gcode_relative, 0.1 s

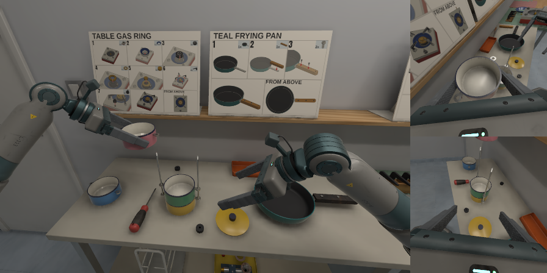R 530 -40 183, 29 65 -70, 91 -41 0, 128. L 662 286 276, 44 -63 -65, -82 -57 -1, 115. Base. Head 5 28. Camera 146 9 562, 88 8 -47, 9 -100 0

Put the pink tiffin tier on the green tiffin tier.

T2 G91 G1 X-6.1 Y-20.8 Z6.2 A-0.1 B0.0 C0.6 S105.4
